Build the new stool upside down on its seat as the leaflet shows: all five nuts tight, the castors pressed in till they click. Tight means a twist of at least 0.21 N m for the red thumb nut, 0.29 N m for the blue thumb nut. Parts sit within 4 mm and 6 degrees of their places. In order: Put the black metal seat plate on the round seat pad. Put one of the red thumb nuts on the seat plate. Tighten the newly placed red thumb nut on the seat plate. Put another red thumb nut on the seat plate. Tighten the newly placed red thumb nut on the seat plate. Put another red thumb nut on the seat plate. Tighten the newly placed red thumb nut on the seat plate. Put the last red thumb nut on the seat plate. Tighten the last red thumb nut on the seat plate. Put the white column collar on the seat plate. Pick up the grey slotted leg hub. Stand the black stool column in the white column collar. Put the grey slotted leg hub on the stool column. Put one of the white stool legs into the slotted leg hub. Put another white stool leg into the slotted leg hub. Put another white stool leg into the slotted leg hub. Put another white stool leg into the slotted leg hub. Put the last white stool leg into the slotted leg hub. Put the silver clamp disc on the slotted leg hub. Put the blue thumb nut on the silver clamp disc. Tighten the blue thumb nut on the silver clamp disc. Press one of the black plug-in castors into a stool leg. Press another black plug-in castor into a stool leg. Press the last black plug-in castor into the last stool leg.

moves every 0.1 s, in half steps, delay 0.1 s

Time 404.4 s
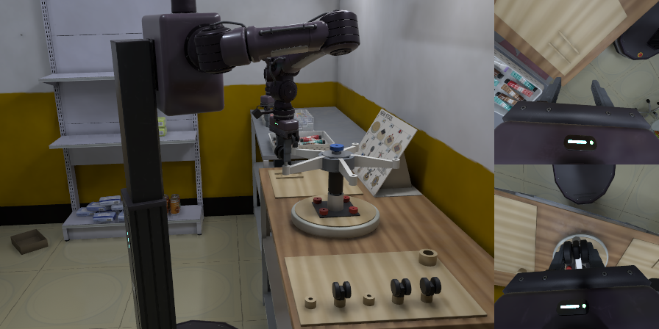C517 R526606612500600500461500592037e555507551 L525609747500600500428500431059e459507732

R500510497
R500510497
R500510497
R500510497
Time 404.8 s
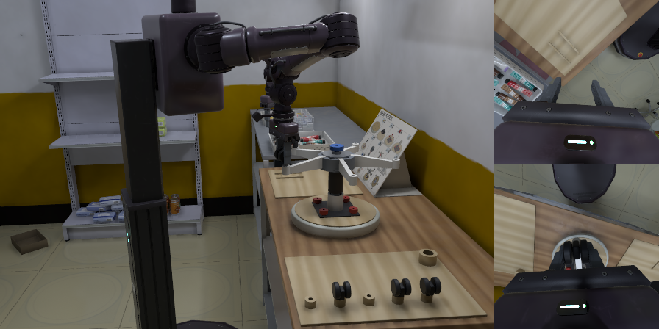C517 R526608612500600500460500592037e555509552 L525609747500600500428500431059e459507732

R499508499
R499504499
R500502497
hold
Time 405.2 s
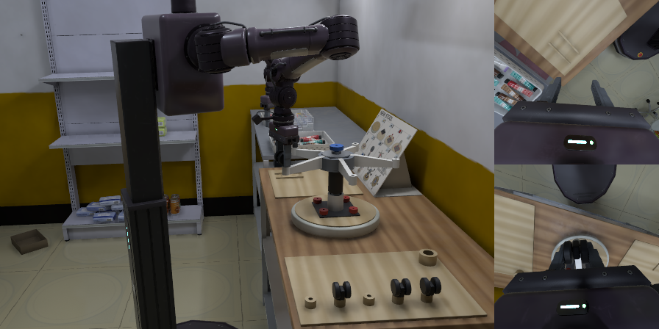C517 R526610612500600500460500592037e555510552 L525609747500600500428500431059e459507732

hold
hold
R499504499501500499500
R497508497501502496500
R497510497503502494500
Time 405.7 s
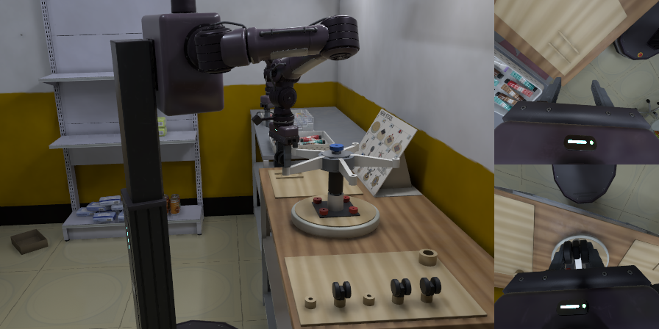C517 R526610612500600500460500592037e555510552 L525609747500600500428500431059e459507732

R497510497
R500512497501500499500
R500516497501500499500
R500518497501500499500
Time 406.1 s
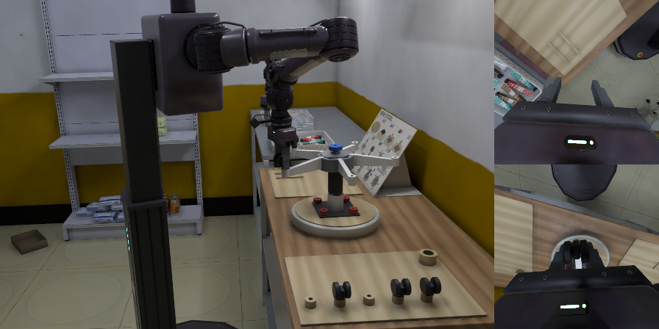C517 R526612612503600502461500592037e556511553 L525609747500600500428500431059e459507732

R500520497501500499500
R501522496
R501500499
R504498499
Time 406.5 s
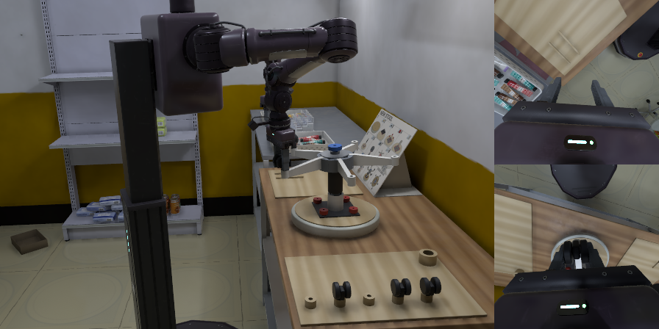C517 R525613612505600503461499592037e556512553 L525609747500600500428500431059e459507732

hold
hold
hold
hold
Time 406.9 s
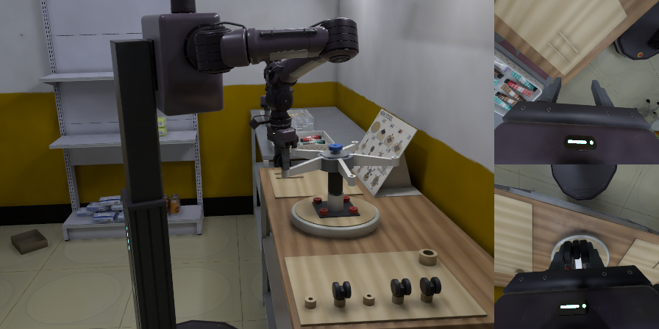C517 R526612612504600502461500592037e556512553 L525609747500600500428500431059e459507732

R503496500500500500500
R506488503500502503500
R504484504500502503500
R504484504500502503500
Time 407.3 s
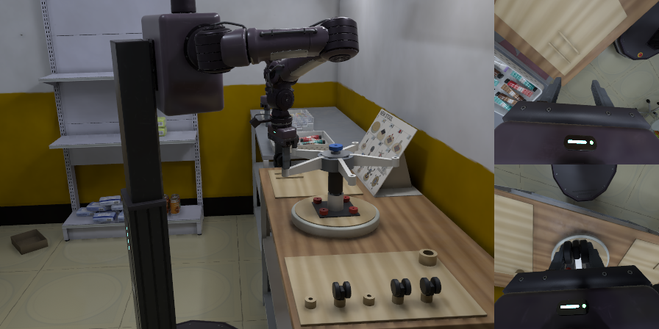C517 R526611612502600501461500592037e556511552 L525609747500600500428500431059e459507732

R501488501
hold
hold
R497498497500500500500
hold
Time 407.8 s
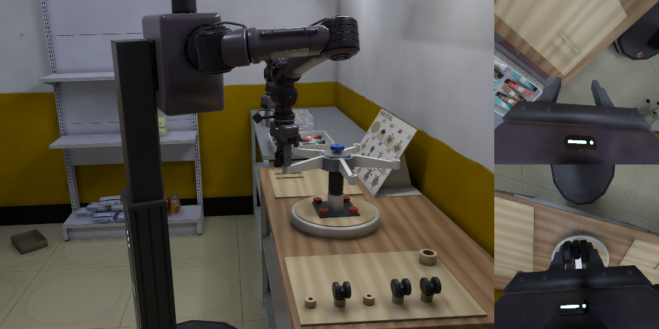C517 R526609613499600500462500593037e555510552 L525609747500600500428500431059e459507732

hold
hold
R500500497500500500515
hold
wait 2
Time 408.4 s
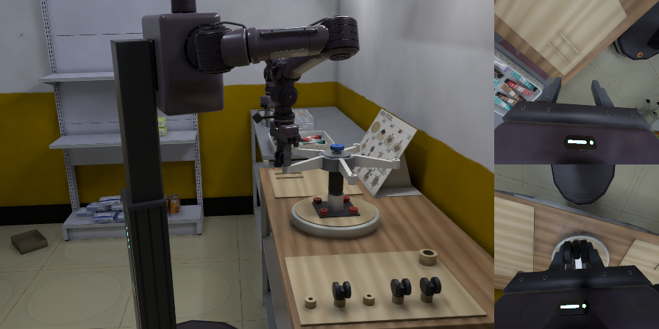C517 R526609613499600500462500593039e555510552 L525609747500600500428500431059e459507732

R497498497
R497498497
hold
hold
R500472497501500496500
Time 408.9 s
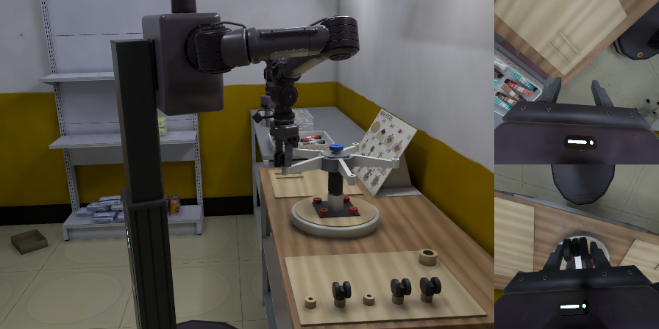C517 R526609613499600499462500593052e555510552 L525609747500600500428500431059e459507732

R501442499503500494500e494450494
R503422492503498497500e487430484
R508418477500494500500e481420462
R527438442500482500500e473434419
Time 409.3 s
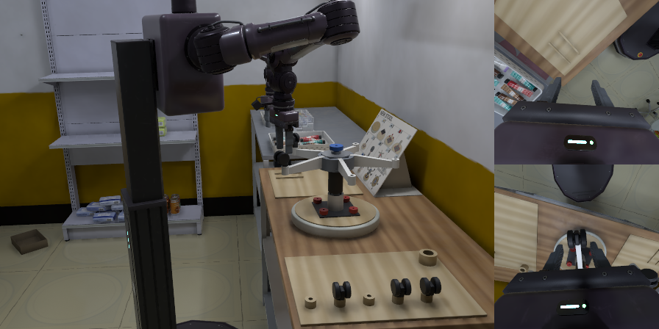C517 R527596612501600501461500592052e554501550 L525609747500600500428500431059e459507732

R542466407501470501500e463470381
R548498390501464501500
R548522384501462499500
R542538387501462499500
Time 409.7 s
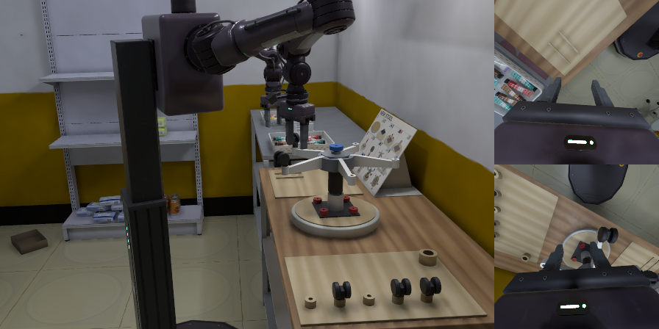C517 R537591592500600503441498581052e546494526 L525609747500600500428500431059e459507732

R536546390500464500500
R532554391501464499500
R529558394501464499500e419572417
R525560392500464497500e418566432
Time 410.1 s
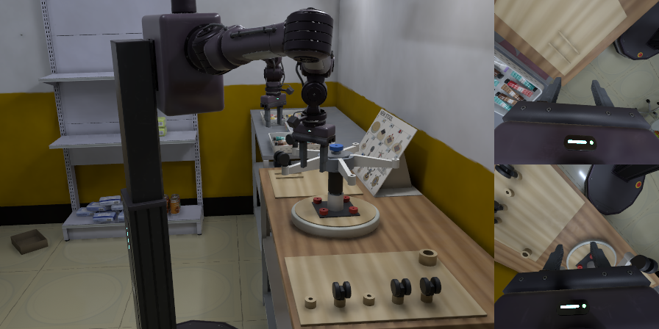C517 R545602569500600505421497562052e531506500 L525609747500600500428500431059e459507732

R522562392500466497500
R519564392501466499500
R517566392501466499500e442516470
R514566395500466497500e456502479
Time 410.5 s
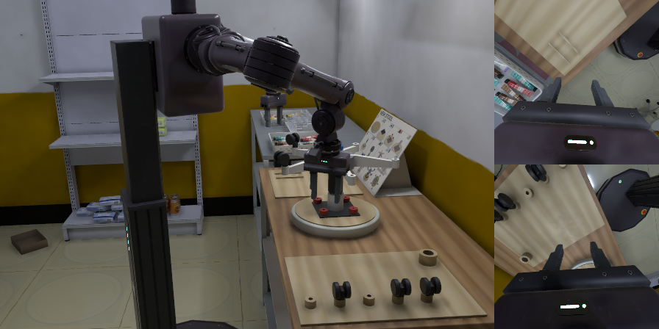C517 R550616545499600506408497539052e511519487 L525608746500600500428500431059e459508732

R510568397500466497500e472498489
R508568398500468497500e484496493
R507568400501468496500e497494497
R501566405503470497500e513496501
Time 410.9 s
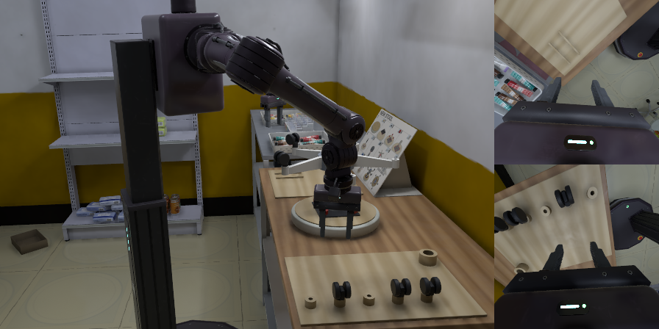C517 R553632522499600506401498516052e503519484 L525609746500600500428500431059e459508732

R501560414501472499500e521498507
R500544435500478497500e520502506
R498530456500486497500
R497514477
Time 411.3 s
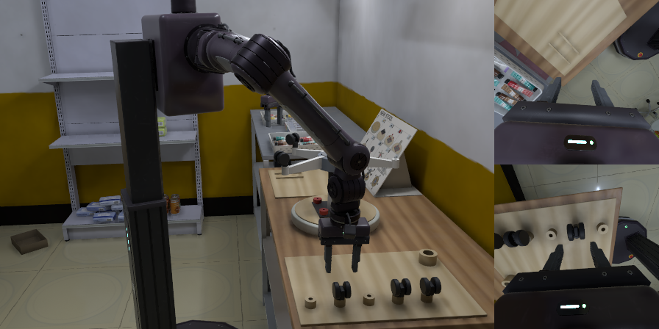C517 R553644505499600507400500497052e506518485 L526608746500600500428500431059e459507732

hold
R497498500500500500500
hold
hold
hold
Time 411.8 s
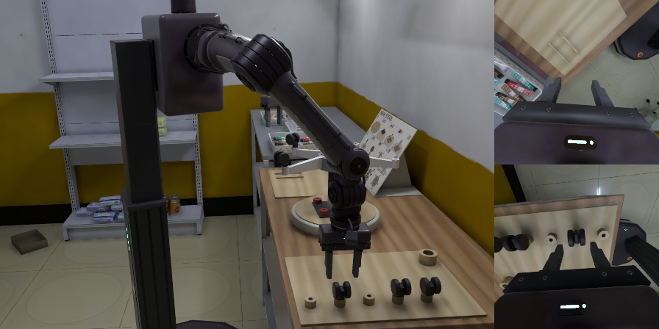C517 R553645503499600508400500495052e507518485 L525608746500600500428500431059e459508732

hold
R497498503
hold
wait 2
R496520501497500500500
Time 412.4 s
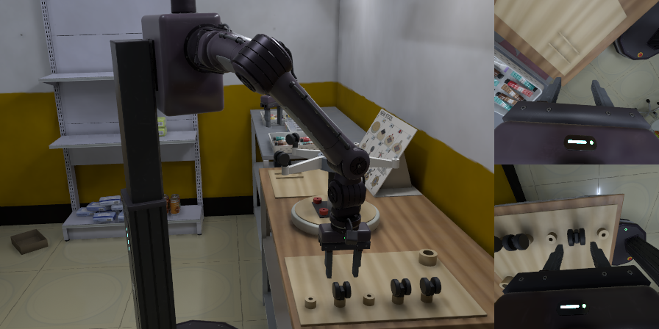C517 R553645504499600508400500495052e507518485 L525608746500600500428500431059e459508732

R496544501494500500500
R499554501496500499500
R499552501
R499542501
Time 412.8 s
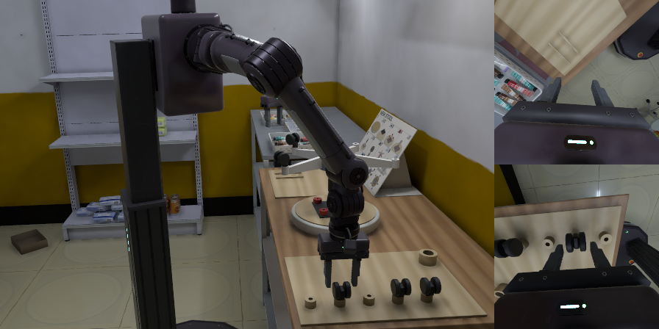C517 R553653504499600505400500495052e514521488 L525608746500600500428500431059e459508732

R496528501
R497512500
R497502500
hold
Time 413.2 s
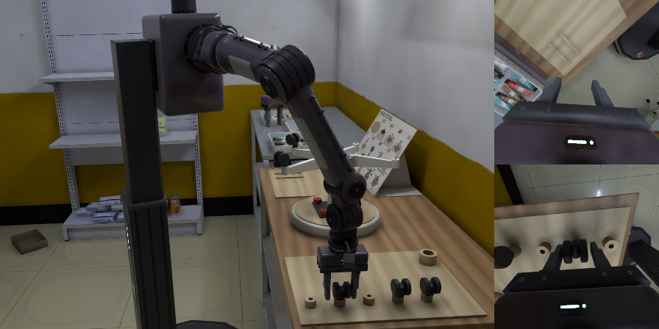C517 R553660504500600505400500495052e519524491 L525609746500600500428500431059e459508732

R499498501500500500460
R500498500500500500460
R500498500500500500460
R497498500500500500460
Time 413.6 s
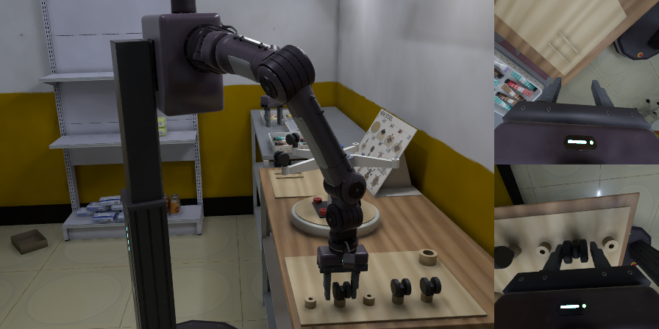C517 R553660504500600505400500495045e519524491 L525608746500600500428500431059e459508732

R497498500500500500490
R497498500500500500490
R497498500500500500490
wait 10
R499474499
R499448499
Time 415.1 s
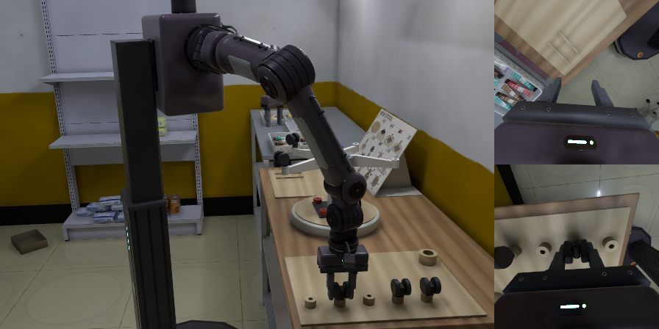C517 R553660504500600505400500495037e519524491 L525608746500600500428500431059e459508732

R500434500
R506428503500502500500
R531424511500510500500
R559422517497516500500
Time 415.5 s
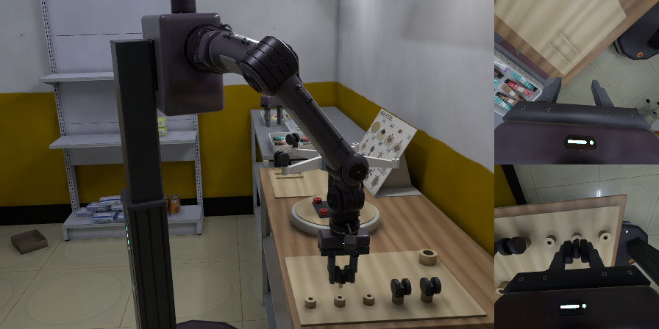C517 R554647504500600505400500496037e509519486 L525608746500600500428500431059e459508732

R584428524496522501500
R596434528496526501500
R596442528496526501500
R588452525494524500500
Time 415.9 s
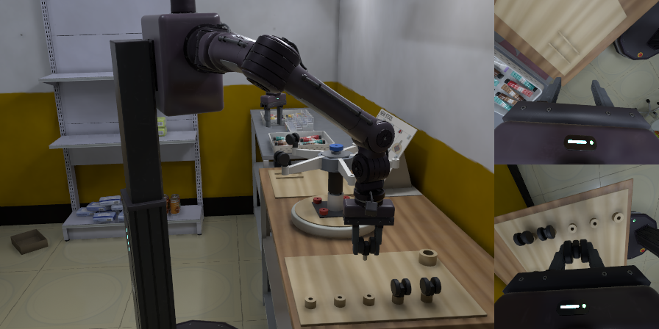C517 R571631509500600503401500512037e513518488 L525609746500600500428500431059e459508732

R568466520496518499500
R545476514499512499500
R521486507499506499500
hold
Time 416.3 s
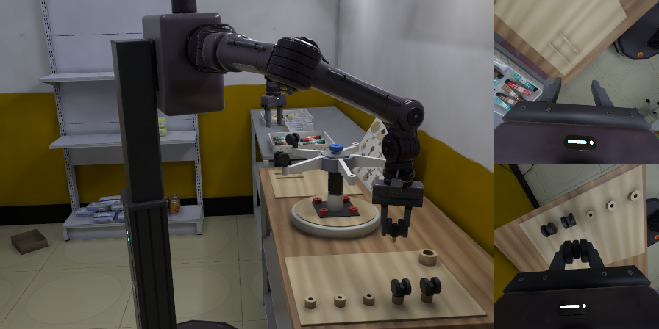C517 R587623513500600500404500526037e523519494 L526609746500600500428500431059e459507732

hold
B500500501
B500500508
B500500522
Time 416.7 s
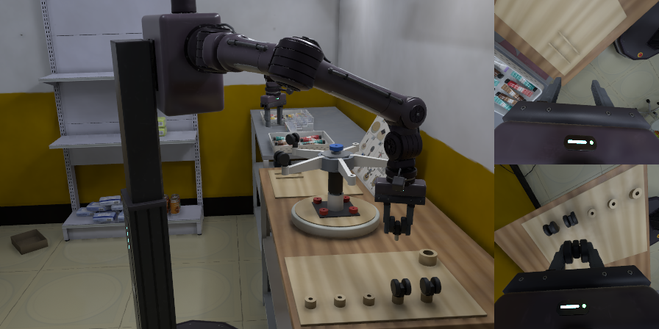C517 R587623513500600500404500527037e524519494 L525608746500600500428500431059e459507732

R499498501 B500500538
B500501551
B500501560
B500501566
